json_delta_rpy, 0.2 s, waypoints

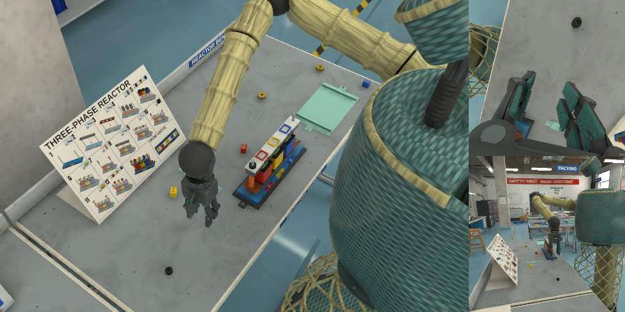R 446 272 143, -1 -1 -100, 97 23 -1, 46. Base. Camera -100 744 1253, 43 -47 -77, -74 -68 0

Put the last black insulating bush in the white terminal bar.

{"arm": {"position": {"x": -0.1, "y": 49.2, "z": -26.9}, "rotation": {"roll": 0.3, "pitch": -0.4, "yaw": -2.0}}}
